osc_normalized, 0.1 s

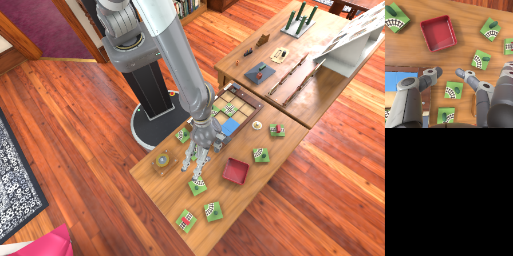R 645 79 80, 34 -2 -94, 29 -95 12, 30, tips 0 -27 175, 30 123 159, 0 26 178, -30 123 159. Base. Camera 835 -42 753, -43 14 -89, 47 88 -9

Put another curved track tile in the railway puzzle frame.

[0.126, -0.079, 0.001, -0.001, 0.000, 0.006, 0.61, 0.000, 0.000, 0.000, 0.000, 0.000, 0.000, 0.000, 0.000, 0.000, 0.000, 0.000, 0.000, 0.000, 0.000, 0.000]
